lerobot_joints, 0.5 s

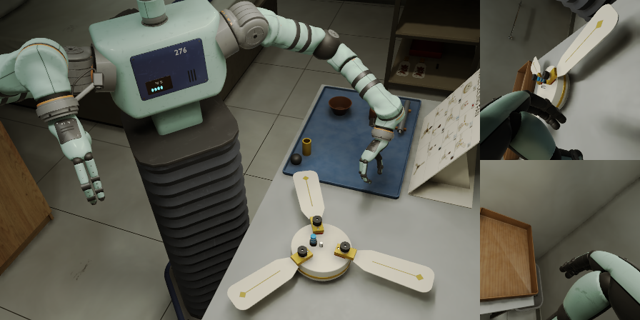R joints 98 78 -65 107 117 -100 84, 472 -239 1410, 0 0 -100, 100 0 0, 81, tips 13 -10 103, 18 89 104, 3 90 105. L joints -13 62 -6 79 128 -65 -99, 306 497 931, 33 8 -94, -23 97 1, 39, tips 13 -14 104, 17 -65 105, 4 -66 105. Torso joints 446. Base. Camera 1105 -167 1938, -71 22 -67, 38 92 -10
{"right_j1.pos": 98.1, "right_j2.pos": 77.9, "right_j3.pos": -64.7, "right_j4.pos": 107.1, "right_j5.pos": 116.8, "right_j6.pos": -100.3, "right_j7.pos": 84.0, "right_grip.pos": 100, "right_thumb_x.pos": 12.6, "right_thumb_y.pos": -10.3, "right_thumb_z.pos": 103.3, "right_index_x.pos": 17.8, "right_index_y.pos": 89.0, "right_index_z.pos": 104.3, "right_middle_x.pos": 3.4, "right_middle_y.pos": 89.6, "right_middle_z.pos": 105.3, "left_j1.pos": -12.7, "left_j2.pos": 61.8, "left_j3.pos": -6.1, "left_j4.pos": 79.5, "left_j5.pos": 127.6, "left_j6.pos": -65.4, "left_j7.pos": -98.8, "left_grip.pos": 49, "left_thumb_x.pos": 12.7, "left_thumb_y.pos": -13.6, "left_thumb_z.pos": 104.0, "left_index_x.pos": 17.4, "left_index_y.pos": -65.1, "left_index_z.pos": 105.2, "left_middle_x.pos": 3.8, "left_middle_y.pos": -65.7, "left_middle_z.pos": 105.2, "t1.pos": 445.8, "forward.pos": 0.0, "left.pos": 0.0, "turn_left.pos": 0.0}

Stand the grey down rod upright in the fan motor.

{"right_j1.pos": 98.0, "right_j2.pos": 78.3, "right_j3.pos": -64.6, "right_j4.pos": 107.3, "right_j5.pos": 116.8, "right_j6.pos": -100.2, "right_j7.pos": 83.8, "right_grip.pos": 100, "right_thumb_x.pos": 12.6, "right_thumb_y.pos": -10.3, "right_thumb_z.pos": 103.3, "right_index_x.pos": 17.8, "right_index_y.pos": 89.0, "right_index_z.pos": 104.3, "right_middle_x.pos": 3.4, "right_middle_y.pos": 89.6, "right_middle_z.pos": 105.3, "left_j1.pos": -13.0, "left_j2.pos": 61.9, "left_j3.pos": -6.0, "left_j4.pos": 79.9, "left_j5.pos": 127.5, "left_j6.pos": -65.1, "left_j7.pos": -98.7, "left_grip.pos": 49, "left_thumb_x.pos": 12.7, "left_thumb_y.pos": -13.3, "left_thumb_z.pos": 104.0, "left_index_x.pos": 17.3, "left_index_y.pos": -65.2, "left_index_z.pos": 105.1, "left_middle_x.pos": 3.8, "left_middle_y.pos": -65.8, "left_middle_z.pos": 105.2, "t1.pos": 445.8, "forward.pos": -55.0, "left.pos": 46.8, "turn_left.pos": 0.1}
